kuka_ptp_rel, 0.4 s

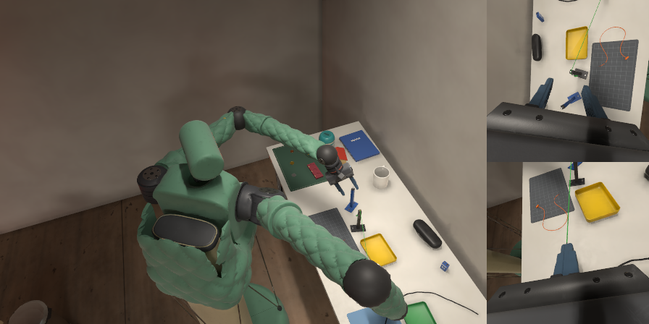R joints 52 138 -127 121 9 37 -149, 53 -672 108, 64 37 -68, 50 -87 0, 0. L joints 84 -15 -90 100 -103 62 -44, 391 -514 282, -11 -50 -86, -36 82 -44, 55. Torso joints 800. Camera -723 -627 1695, 60 33 -73, 33 -93 -15

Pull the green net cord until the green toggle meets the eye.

R: PTP_REL {A1 2.41, A2 -0.32, A3 -4.63, A4 -4.02, A5 -0.32, A6 2.61, A7 -2.85}
R: GRIP(0.3)
L: PTP_REL {A1 0.06, A2 0.06, A3 0.11, A4 0.03, A5 0.11, A6 0.05, A7 -0.04}
SET_torso({t1 -1.4})
